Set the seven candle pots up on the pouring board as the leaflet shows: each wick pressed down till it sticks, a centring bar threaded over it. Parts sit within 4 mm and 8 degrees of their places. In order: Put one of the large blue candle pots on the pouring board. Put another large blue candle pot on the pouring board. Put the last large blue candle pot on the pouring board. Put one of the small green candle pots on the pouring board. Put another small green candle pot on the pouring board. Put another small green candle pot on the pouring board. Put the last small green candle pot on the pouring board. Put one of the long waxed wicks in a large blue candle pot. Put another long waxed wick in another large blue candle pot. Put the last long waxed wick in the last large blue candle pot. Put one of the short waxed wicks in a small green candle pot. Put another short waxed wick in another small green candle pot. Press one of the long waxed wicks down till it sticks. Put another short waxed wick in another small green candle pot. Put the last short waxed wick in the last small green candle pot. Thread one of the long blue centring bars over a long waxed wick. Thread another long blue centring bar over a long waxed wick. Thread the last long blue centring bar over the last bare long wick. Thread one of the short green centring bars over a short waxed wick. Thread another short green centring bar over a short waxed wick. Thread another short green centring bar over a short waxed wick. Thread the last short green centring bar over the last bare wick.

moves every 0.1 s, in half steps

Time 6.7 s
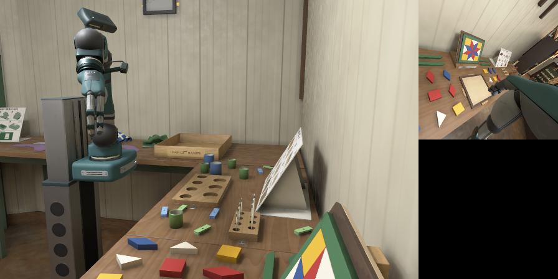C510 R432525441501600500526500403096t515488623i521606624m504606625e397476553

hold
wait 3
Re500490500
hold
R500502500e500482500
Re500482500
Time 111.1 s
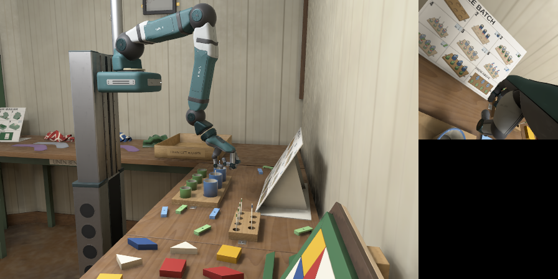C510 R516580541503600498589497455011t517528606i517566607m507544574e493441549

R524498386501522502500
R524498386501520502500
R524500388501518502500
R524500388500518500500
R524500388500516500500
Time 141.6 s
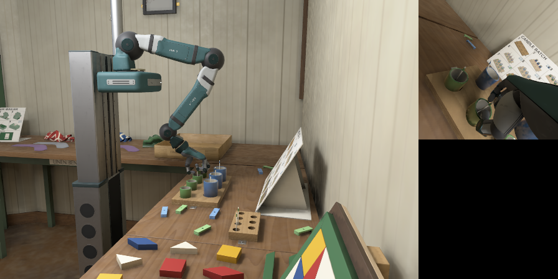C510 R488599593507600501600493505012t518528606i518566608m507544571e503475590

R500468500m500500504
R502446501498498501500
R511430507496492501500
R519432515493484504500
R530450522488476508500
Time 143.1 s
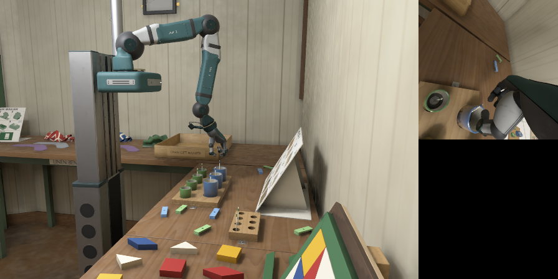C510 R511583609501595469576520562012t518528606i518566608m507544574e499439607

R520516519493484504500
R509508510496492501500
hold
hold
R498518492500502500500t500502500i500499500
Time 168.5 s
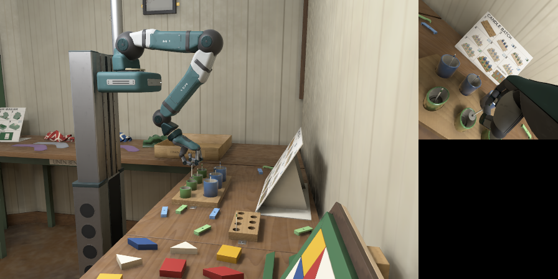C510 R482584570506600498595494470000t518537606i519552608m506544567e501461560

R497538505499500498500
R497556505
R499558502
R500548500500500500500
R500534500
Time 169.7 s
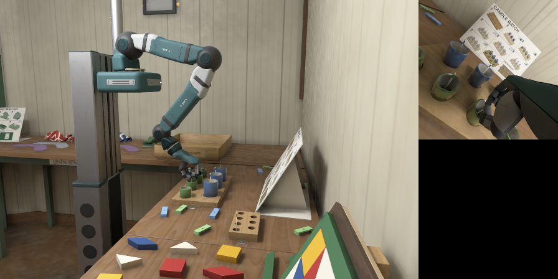C510 R482598571507600498595493470000t518538606i519551607m507544567e500476562

R500506500
Rm500501498
Rm500501498
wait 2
R499504498t501503498i501497498
Rt500501500i500499500m500500501
Rt500498500i500502500
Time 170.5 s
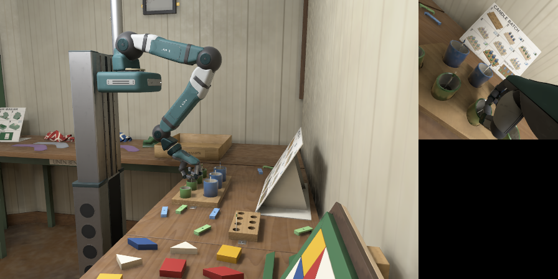C510 R482599571507600498595493470000t518537605i520551607m507545563e499477562

Rt500496500i499504500
R500502500t499490500i498514500m500500502
Rt499489502i498514501m500499505
Rt500495501i499509501m500498507
Ri500502500m500499507
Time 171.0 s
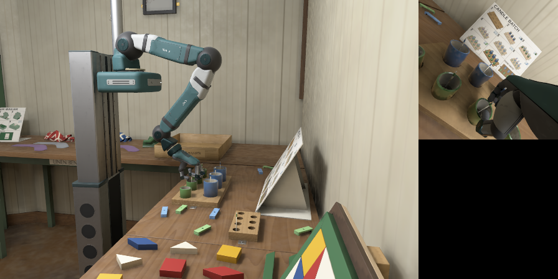C510 R482599571507600498595493470013t517527607i517566608m507544569e499477562

R500488500
R500466500t500501500m500500503
R505448488500504500500
R513442469500510500500
R524452442500520500500
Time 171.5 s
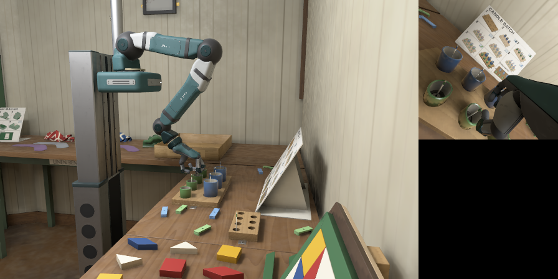C510 R483590568507600498594493467011t518528607i518566607m507543574e500468558

R533470417501526502500
R539486400501528502500
R541494393501528502500
R540498392501526502500
R540500392501522502500
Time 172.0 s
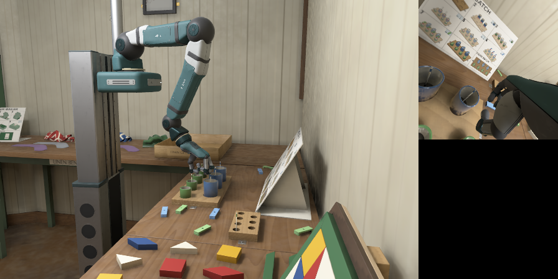C510 R493586544505600498584495446011t518528607i518566607m507543574e491453541

R540500392501520502500
R540498392501518502500
R538498392501516502500
R538498392501514502500
R538500392501514502500
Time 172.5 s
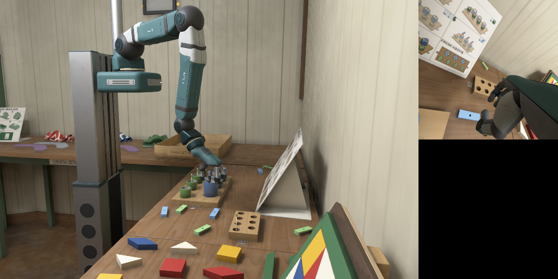C510 R503586517503600498575497434011t518528607i518566607m507543574e482447531

R540498392501512502500
R540498392501512502500
R539498394501510502500
R539502394501510502500
R538506392501508502500
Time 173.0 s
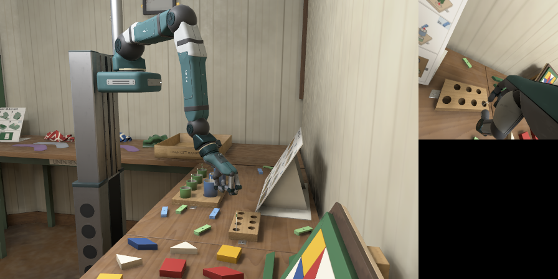C510 R514587490501600500568499426011t518528607i518566607m507543574e477449524

R534518406500506500500
R525530430500506500500
R515532460
R505518482
hold
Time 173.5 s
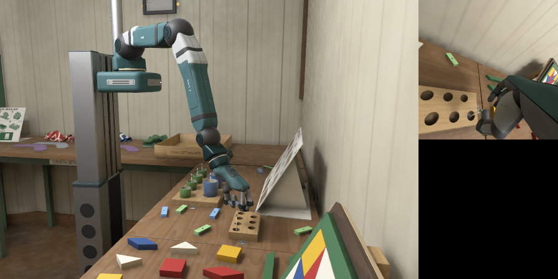C510 R520592474500600501565500424011t518528607i518566607m507543574e475459521

hold
hold
R501518502t500502499i500498500
R501536502t500509497i501492497m500500498
R499538502t500504499i500497499m499500500
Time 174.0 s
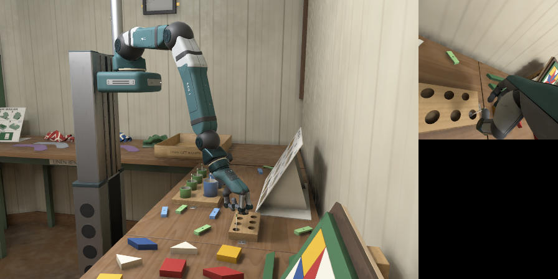C510 R520596474500600500565500424007t518531606i518563607m507543573e475463521

R498528501t501510496i502491496m500500498
R498516501t500498501i500499501m500500501
R500506500t501504499i501495499m500500498
Rt500494503i499506503m500500502
Ri499505502
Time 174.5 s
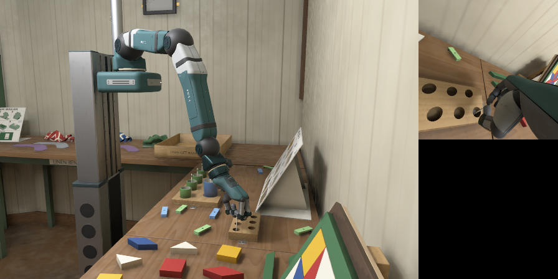C510 R519600474500600500565500424000t518536605i519558606m506543572e474467521

hold
Rt499504501i500496501
hold
Rt500504500i501495500
Rt500502499i500495499
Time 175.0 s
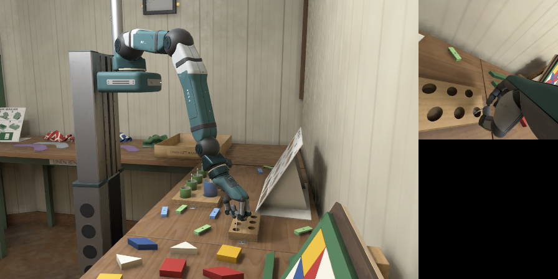C510 R519600474500600500565500424000t517536607i519557608m506543574e474467521

Ri500495500
Rt500501500i500495500
Rt500502500
Rt500499499i500499499
Rt501501498i501498498m500500498
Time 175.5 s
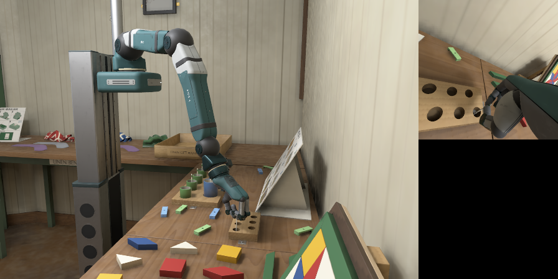C510 R519600474500600500565500424000t517537607i519553608m506543574e474467521

Rt501502498i501497498m500500497
Rt501504498m500500497
Rt500503499i500497499m500500497
Rt500503499m500500497
Rm500500497
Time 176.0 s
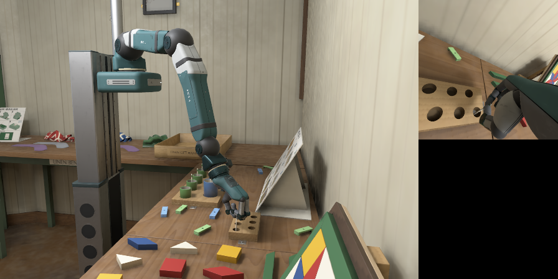C510 R519600474500600500565500424000t518537606i519551608m507543570e474467521

Rm500500497
R500498500t501504499m500500497
R500484500
R500466500m500501498
R500448500
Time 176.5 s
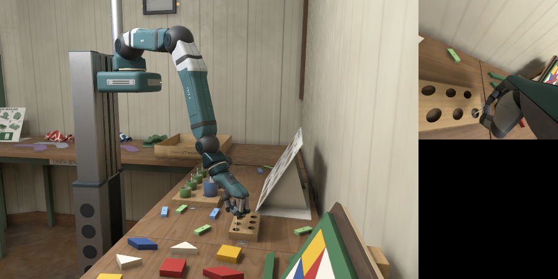C510 R520597474500600500565500424000t518538606i519552608m507544566e475463521

R496438507
R482432531500498500500
R466436559
R454456581499496498500
R446478592498496499500
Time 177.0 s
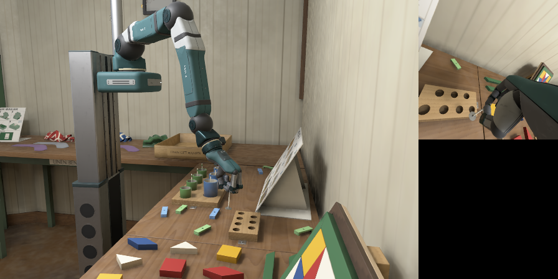C510 R513581485501600499566499425000t518538606i519552608m507544565e474445523

R444494599498494501500
R444500599500494500500
R442504599500494500500
R442502599499494498500
R445502600499492498500
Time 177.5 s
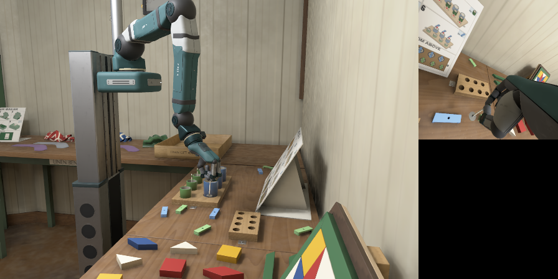C510 R499580510502600498570497428000t518538606i519552608m507544565e477441527

R444502599499492498500
R444502599499490498500
R444502599499490498500
R444504599500488500500
R446508596500488500500
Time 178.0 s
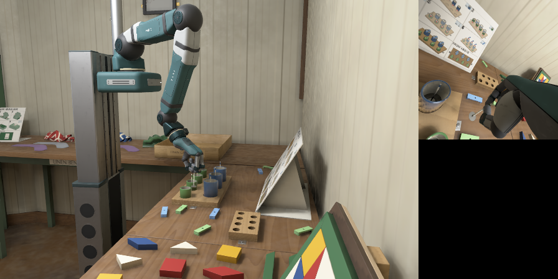C510 R484580534504600497575495434000t518538606i519552608m507544565e483447531

R454514583499488498500
R467520562499490498500
R481516535
hold
hold
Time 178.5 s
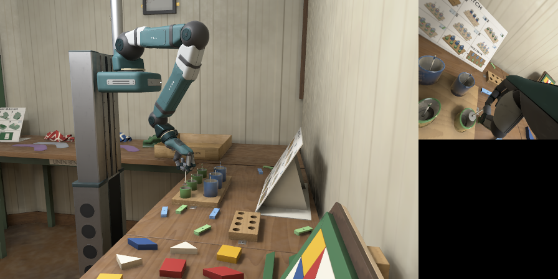C510 R477584548505600496580494440000t518538606i519552608m507544565e487459535

hold
R499526502499500498500
R497552505498502494500
R497562505
R501554502
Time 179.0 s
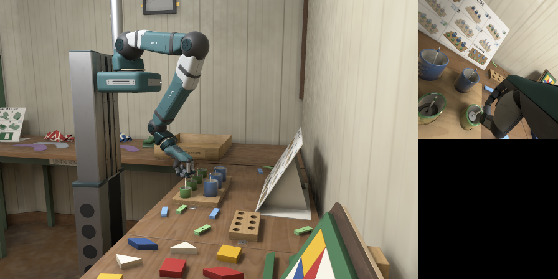C510 R477592548508600496579491439000t518538606i519552608m507544565e487469535

R500540500
R500526500
R500514500
hold
hold
R500502500t500504498i501496498m500500499
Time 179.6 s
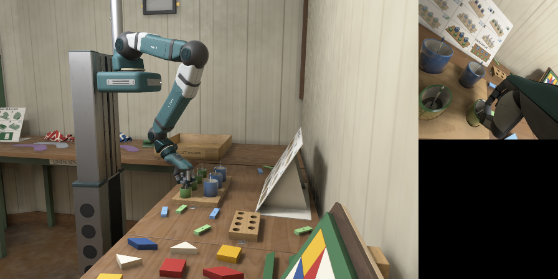C510 R477598548508600496579491439000t518538606i519552608m507544565e487474536

R500504500t500506497i501493496
R500506500m500500499
R500508500t501507497m500501499
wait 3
Rt501505498i501495497
Rt500502499i500498499
Rt500499500i500501500
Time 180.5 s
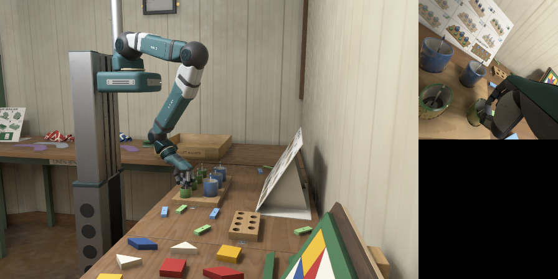C510 R477599548508600496579491439000t517538605i519552607m507545563e487475536

Rt500497500i500503500
Rt500495500i499505500
Rt499487502i498517500m500499505
Rt500490501i498514500m500500506
Rt500495501i499508500m500500506
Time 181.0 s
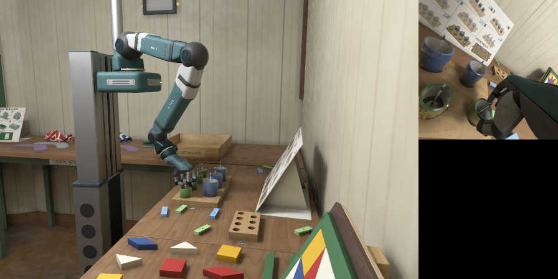C510 R477599548508600496579491439014t517527607i517566608m507545567e487475536

Rm500499505
Rm499499504
R500496500m499499503
R500480500m500500502
R500460500
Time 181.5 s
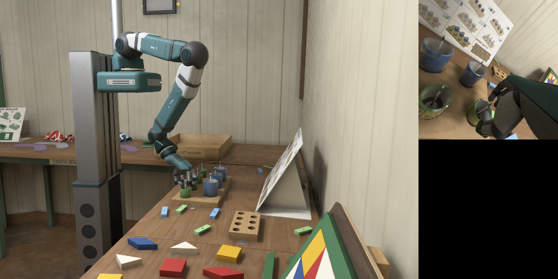C510 R477598548508600496579491439014t517526607i517568608m506544573e487474536

R498448501
R498448501
R500466500
hold
hold
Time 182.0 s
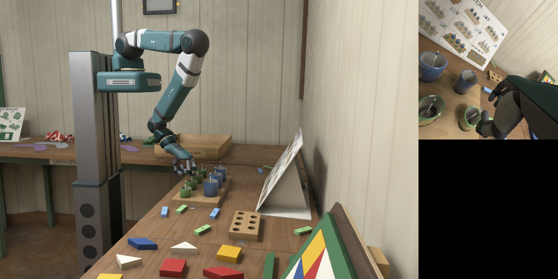C510 R477588548508600496579491439014t517526607i517568608m506544574e488465535

hold
Rt500499500i499501502
Rt501494508i498509511
Rt502480517i498523517
Rt501470516i499530513
Rt499471507i500523504
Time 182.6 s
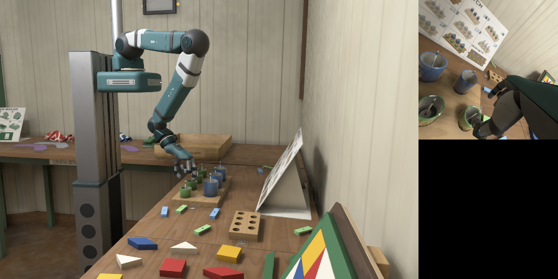C510 R477588548508600496579491439046t519507624i514592625m506544574e488465535

Rt497482499i501513498
Rt497491498
hold
hold
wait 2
R493494490504510499500t500505501i500496500
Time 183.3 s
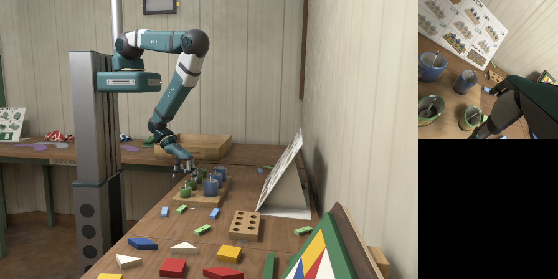C510 R477588548508600496579491439070t515488623i515601625m506544574e488465535

R485490477505520496500i500496500
R475490466507528496500t500507501i500498500
R471494461508532493500t500511502i500497500m500500499
R470496457508536493500t500503500i500505498m500500501
R470498457508536493500t500511501i500498500m500500499
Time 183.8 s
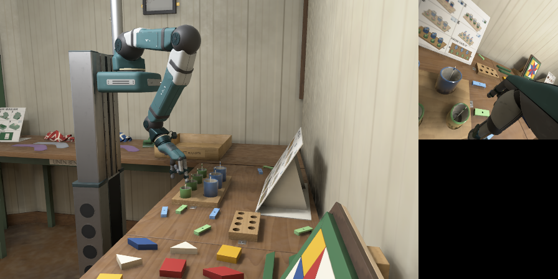C510 R471586540512599500561493421053t515499625i516590628m506544574e479463525

R468500457508536493500t501524501i501483501m500500497
R468500456508534493500t500501500i500506499m499500500
R468500456508534493500t500507500i500499500m500500499
R468502456508534491500t499484498i499518496m500500502
R468508456506536492500
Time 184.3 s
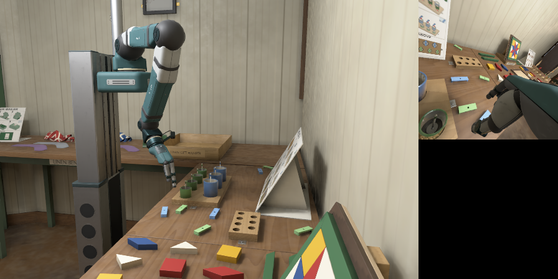C510 R464586530519598503534496406042t515508626i516587628m506544573e466461515

R466516456506534492500
R466536456506532492500
R469556461506530492500i500501500
R480566475505520494500
R490562488
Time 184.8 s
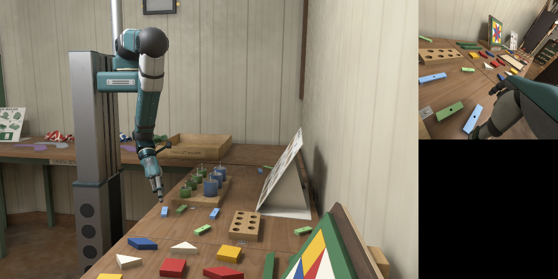C510 R457597520527596502508500400059t515497624i515598625m506544574e454469509

R495538497
R498514499
hold
hold
R509518501500496500500
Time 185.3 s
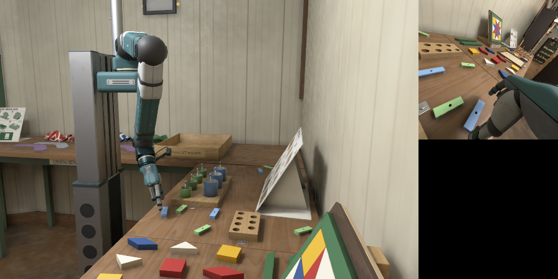C510 R457602519527596502507500400059t515497624i515598625m506544574e454474509

R515536502498494501500
R513540502498494501500
R506530500
R500518500
hold
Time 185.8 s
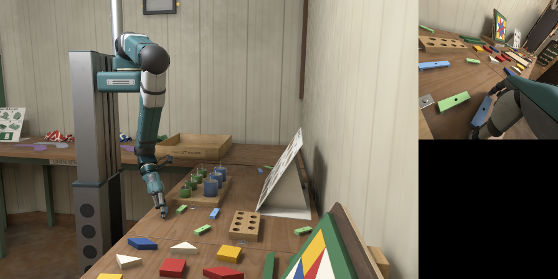C510 R459610520527596502511499401059t515497624i515598625m506544574e455481511

R500500500
hold
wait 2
Rt501506500i500495500
hold
Rt500505500i500495500
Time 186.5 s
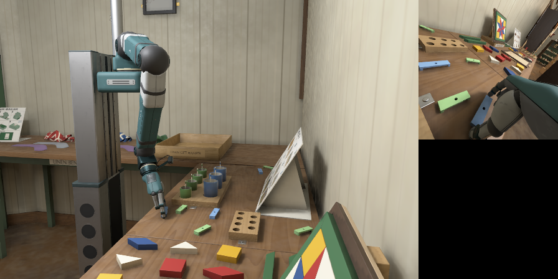C510 R459610520527596502511499401051t515502624i515593625m506544574e455481511

Rt500505500i500495500
Rt500505500i500495500
Rt500505500i500495500
Rt500502500i500498500
Rt500506500i500494500m500500498
Rt500510500i500490500m500500497
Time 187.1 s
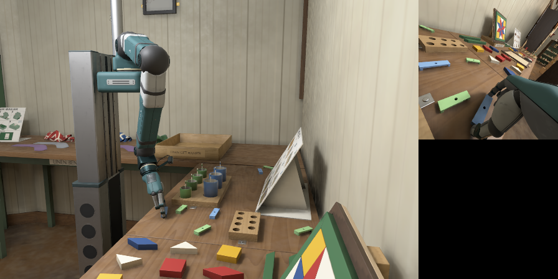C510 R459610520527596502511499401046t515505624i515589625m506544573e455481511

Rt500511500i500489500m500500497
R500482500t501513500i501488500m500500497
R500450500m500500497
R500420500m500500497
R500400500t500512500m500500497
